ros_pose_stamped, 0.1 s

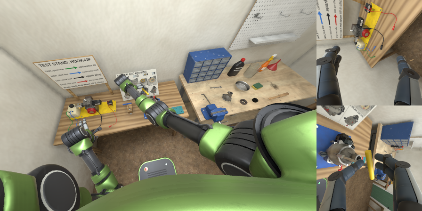R 692 -11 1143, 33 -74 -59, 25 -53 81, 25, tips 0 -21 145, 12 21 147, -12 21 146. L 426 386 1147, 69 33 -65, -58 -28 -76, 126, tips 0 75 145, 12 -74 147, -12 -74 147. Base. Head -12 58. Camera 102 -12 1834, 52 -11 -85, -21 -98 0
right_pose: {position: {x: 0.6920, y: -0.0109, z: 1.1431}, orientation: {x: 0.870, y: 0.190, z: 0.092, w: 0.445}}
right_gripper: {position: 0.0248}
right_thumb: {thumb_x: 0.0000, thumb_y: -0.0211, thumb_z: 0.1449}
right_index: {index_x: 0.0115, index_y: 0.0208, index_z: 0.1468}
right_middle: {middle_x: -0.0115, middle_y: 0.0209, middle_z: 0.1464}
left_pose: {position: {x: 0.4256, y: 0.3861, z: 1.1472}, orientation: {x: -0.768, y: 0.483, z: -0.225, w: 0.355}}
left_gripper: {position: 0.1261}
left_thumb: {thumb_x: 0.0000, thumb_y: 0.0752, thumb_z: 0.1454}
left_index: {index_x: 0.0115, index_y: -0.0741, index_z: 0.1465}
left_middle: {middle_x: -0.0115, middle_y: -0.0741, middle_z: 0.1465}
base: {forward: 0.0000, left: 0.0000, turn_left: 0.000}
head: {pan: -0.208, tilt: 1.014}

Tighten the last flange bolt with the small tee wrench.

right_pose: {position: {x: 0.6915, y: -0.0092, z: 1.1441}, orientation: {x: 0.870, y: 0.190, z: 0.093, w: 0.445}}
right_gripper: {position: 0.0259}
right_thumb: {thumb_x: 0.0000, thumb_y: -0.0222, thumb_z: 0.1458}
right_index: {index_x: 0.0115, index_y: 0.0211, index_z: 0.1467}
right_middle: {middle_x: -0.0115, middle_y: 0.0212, middle_z: 0.1464}
left_pose: {position: {x: 0.4254, y: 0.3859, z: 1.1473}, orientation: {x: -0.768, y: 0.483, z: -0.225, w: 0.355}}
base: {forward: -0.0001, left: 0.0001, turn_left: 0.000}
